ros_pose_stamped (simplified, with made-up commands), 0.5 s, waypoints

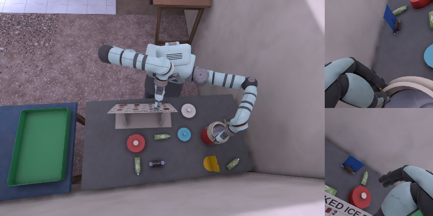R 405 -2 385, 0 0 -100, 100 0 0, 81, tips 13 -10 103, 18 89 104, 3 90 105. L 486 406 192, -7 3 -100, -89 46 7, 0, tips 12 -32 104, 19 -45 105, 4 -45 105. Base. Camera 720 7 1172, -34 2 -94, -21 97 10
right_pose: {position: {x: 0.4048, y: -0.0018, z: 0.3847}, orientation: {x: 0.707, y: 0.708, z: -0.001, w: 0.002}}
right_gripper: {position: 0.0806}
right_thumb: {thumb_x: 0.0126, thumb_y: -0.0103, thumb_z: 0.1033}
right_index: {index_x: 0.0178, index_y: 0.0890, index_z: 0.1043}
right_middle: {middle_x: 0.0034, middle_y: 0.0896, middle_z: 0.1053}
left_pose: {position: {x: 0.4856, y: 0.4064, z: 0.1921}, orientation: {x: 0.520, y: -0.853, z: -0.030, w: 0.020}}
left_gripper: {position: 0.0003}
left_thumb: {thumb_x: 0.0119, thumb_y: -0.0323, thumb_z: 0.1042}
left_index: {index_x: 0.0188, index_y: -0.0451, index_z: 0.1054}
left_middle: {middle_x: 0.0041, middle_y: -0.0452, middle_z: 0.1046}
base: {forward: 0.0000, left: 0.0000, turn_left: 0.000}

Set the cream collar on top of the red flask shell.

right_pose: {position: {x: 0.4053, y: -0.0014, z: 0.3846}, orientation: {x: 0.707, y: 0.707, z: -0.001, w: 0.001}}
left_pose: {position: {x: 0.4858, y: 0.4069, z: 0.1910}, orientation: {x: 0.520, y: -0.853, z: -0.031, w: 0.021}}
left_gripper: {position: 0.0202}
left_thumb: {thumb_x: 0.0129, thumb_y: -0.0216, thumb_z: 0.1035}
left_index: {index_x: 0.0198, index_y: -0.0579, index_z: 0.1045}
left_middle: {middle_x: 0.0051, middle_y: -0.0559, middle_z: 0.1046}
